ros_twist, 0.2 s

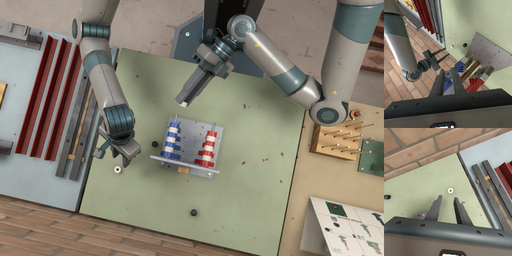R 631 -253 99, 40 -9 -91, -49 -86 -13, 38. L 419 -86 222, 81 -45 -38, -4 60 -80, 22. Base. Camera 594 -15 1166, -10 -3 -99, -22 98 -1

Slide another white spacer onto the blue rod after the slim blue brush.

right_twist: {linear: {x: 0.109, y: -0.060, z: -0.089}, angular: {x: -0.06, y: 0.55, z: 0.04}}
right_gripper: {position: 0.038}
left_twist: {linear: {x: 0.011, y: -0.020, z: 0.048}, angular: {x: -0.25, y: -0.34, z: 0.49}}
left_gripper: {position: 0.000}
cmd_vel: {linear: {x: 0.000, y: 0.000}, angular: {z: 0.00}}
